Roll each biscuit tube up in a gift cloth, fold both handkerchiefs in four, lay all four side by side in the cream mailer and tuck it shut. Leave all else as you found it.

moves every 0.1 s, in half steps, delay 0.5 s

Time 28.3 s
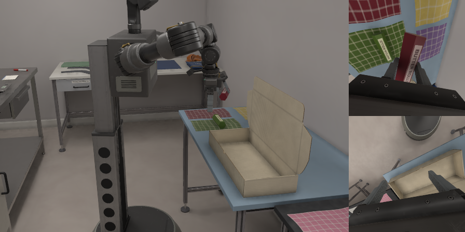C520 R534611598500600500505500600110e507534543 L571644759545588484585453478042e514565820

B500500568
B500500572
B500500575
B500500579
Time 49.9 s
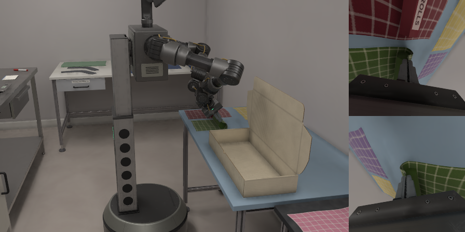C520 R565677734554580527420559487005e566590667 L558677768560580492580441513011e540592826

R493486499500500500507 L494486502500500500507
R493474503501500502500 L492476508501500502500
R495470513500500504509 L495470518500498504509
R503472538496502511500 L502472540501498513500
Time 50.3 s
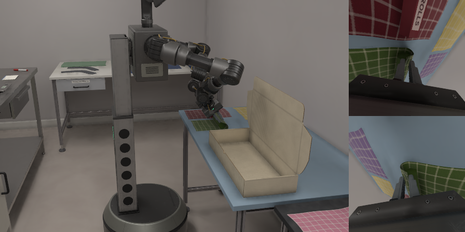C520 R565677734554580527420559487012e566590667 L559677768560580492580441513012e540592825

R512480562490502517500 L511480565502498519500
R520486581488502523500 L519486583500498526500
R521490593488504527503 L523490593500496530503
R522490595489504529500 L525488592500496530500e474460601
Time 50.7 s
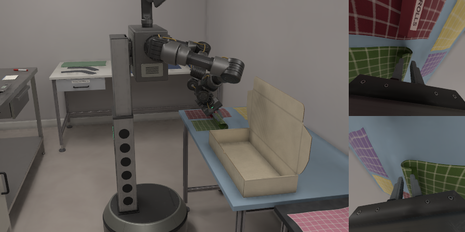C520 R564674734553580527420558487022e567588669 L558674769559580492580442513022e541590825

R522490595490502528500 L524490590500498530500e472462591
R523492593490502528500 L526494591500498530500e473466573
R525498592490502528500 L529500592500498530500
R531508587490502526500 L535512585499498529500
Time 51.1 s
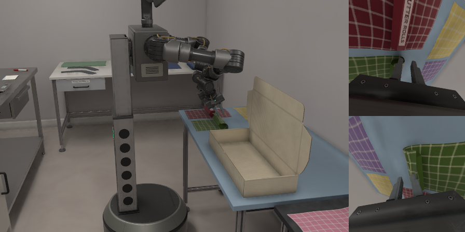C520 R567670749541589521412544485025e571579690 L561670785545589494589456515025e539582844

R538524582491500526503 L541526578499498527503
R543534575493500525500 L545536570500498526500
R544542566492500523500 L545540563501498523500
R538544551495500518500 L534542548499500518500
